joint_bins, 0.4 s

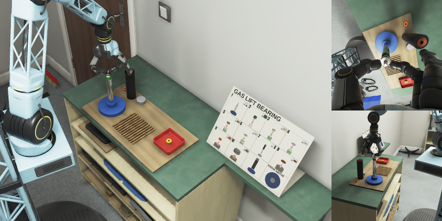R joints -38 16 -3 123 1 42 41, 479 299 1045, 0 0 -100, 99 -12 0, 20, tips 0 -25 158, 30 95 176, 0 18 160, -30 94 176. Torso joints 528. Camera 26 -1191 2269, 33 64 -69, 89 -45 0

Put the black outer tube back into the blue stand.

129 121 128 118 127 145 127 80 128 118 130 128 149 115 128 141 129 128 149 116 128
